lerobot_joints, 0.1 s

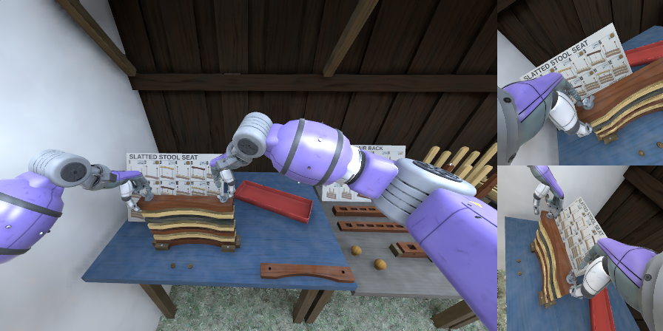R joints 89 18 -75 96 64 -70 31, 472 89 1124, -1 0 -100, 70 72 -1, 27, tips 15 18 125, 15 76 126, 6 43 74, -10 40 66. L joints 32 58 -8 104 58 -75 20, 474 356 1068, 0 -14 -99, -100 -1 0, 37, tips 15 -11 124, 15 -82 126, 6 -44 75, -10 -40 66. Torso joints 533. Base. Head 2 33. Camera 101 3 1449, 84 3 -55, 4 -100 0
{"right_j1.pos": 89.4, "right_j2.pos": 18.0, "right_j3.pos": -75.5, "right_j4.pos": 95.7, "right_j5.pos": 63.6, "right_j6.pos": -70.4, "right_j7.pos": 31.3, "right_grip.pos": 28, "right_thumb_x.pos": 14.9, "right_thumb_y.pos": 17.9, "right_thumb_z.pos": 124.6, "right_index_x.pos": 14.8, "right_index_y.pos": 75.7, "right_index_z.pos": 125.6, "right_middle_x.pos": 6.0, "right_middle_y.pos": 43.5, "right_middle_z.pos": 73.8, "right_ring_x.pos": -10.0, "right_ring_y.pos": 40.5, "right_ring_z.pos": 66.1, "left_j1.pos": 31.9, "left_j2.pos": 57.5, "left_j3.pos": -8.2, "left_j4.pos": 104.2, "left_j5.pos": 58.4, "left_j6.pos": -75.4, "left_j7.pos": 20.5, "left_grip.pos": 38, "left_thumb_x.pos": 15.0, "left_thumb_y.pos": -11.1, "left_thumb_z.pos": 124.4, "left_index_x.pos": 15.4, "left_index_y.pos": -81.6, "left_index_z.pos": 125.6, "left_middle_x.pos": 6.2, "left_middle_y.pos": -43.7, "left_middle_z.pos": 74.6, "left_ring_x.pos": -9.8, "left_ring_y.pos": -40.4, "left_ring_z.pos": 66.4, "t1.pos": 532.9, "forward.pos": 0.0, "left.pos": 0.0, "turn_left.pos": 0.0, "pan.pos": 2.0, "tilt.pos": 33.1}

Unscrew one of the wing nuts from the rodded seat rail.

{"right_j1.pos": 89.2, "right_j2.pos": 16.6, "right_j3.pos": -75.8, "right_j4.pos": 94.0, "right_j5.pos": 62.1, "right_j6.pos": -70.1, "right_j7.pos": 32.2, "right_grip.pos": 28, "right_thumb_x.pos": 15.0, "right_thumb_y.pos": 17.9, "right_thumb_z.pos": 124.6, "right_index_x.pos": 14.8, "right_index_y.pos": 75.0, "right_index_z.pos": 125.6, "right_middle_x.pos": 5.8, "right_middle_y.pos": 43.9, "right_middle_z.pos": 73.9, "right_ring_x.pos": -10.0, "right_ring_y.pos": 40.4, "right_ring_z.pos": 65.8, "left_j1.pos": 31.8, "left_j2.pos": 57.5, "left_j3.pos": -8.2, "left_j4.pos": 104.3, "left_j5.pos": 58.4, "left_j6.pos": -75.4, "left_j7.pos": 20.6, "left_grip.pos": 38, "left_thumb_x.pos": 15.2, "left_thumb_y.pos": -11.3, "left_thumb_z.pos": 123.7, "left_index_x.pos": 15.1, "left_index_y.pos": -81.0, "left_index_z.pos": 125.6, "left_middle_x.pos": 6.9, "left_middle_y.pos": -43.7, "left_middle_z.pos": 74.2, "left_ring_x.pos": -9.8, "left_ring_y.pos": -40.4, "left_ring_z.pos": 66.6, "t1.pos": 532.9, "forward.pos": 0.1, "left.pos": 0.0, "turn_left.pos": 0.0, "pan.pos": 2.0, "tilt.pos": 33.1}
